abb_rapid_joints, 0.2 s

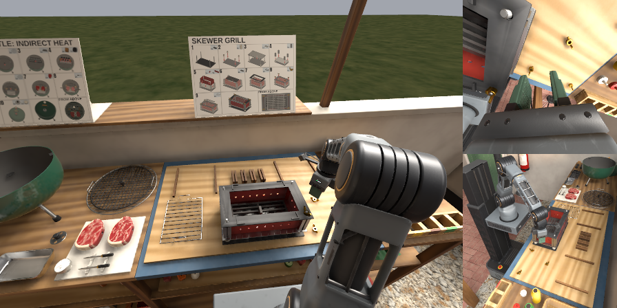R joints 29 20 106 1 55 113, 441 -209 172, 0 1 -100, 62 -79 0, 35. Torso joints 460. Base. Camera 25 159 718, 77 -7 -63, -9 -100 0
MoveAbsJ [28.9,19.7,105.8,0.5,54.6,112.6], vmax, fine, tool0;
g_MoveTo 35.2;
Set_torso [459.6];
Set_base [0.0,0.0,0.0];

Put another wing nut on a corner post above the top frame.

MoveAbsJ [30.3,31.0,95.4,-0.1,53.6,99.0], vmax, fine, tool0;
g_MoveTo 40.3;
